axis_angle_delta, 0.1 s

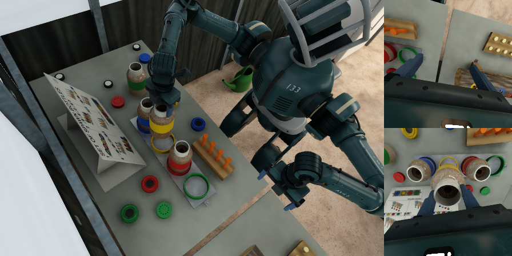R 510 -160 279, 0 -1 -100, -22 97 -1, 55. L 369 278 242, 0 0 -100, 0 100 0, 110. Base. Camera 798 262 996, -39 -36 -85, -80 59 12

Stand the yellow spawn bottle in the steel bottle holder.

right position: 0.0 0.2 -4.8; rotation: 0.52 0.71 0.47 0.6; gripper: 4.0
left position: 0.0 0.0 0.1
base: 0.0 0.0 0.0
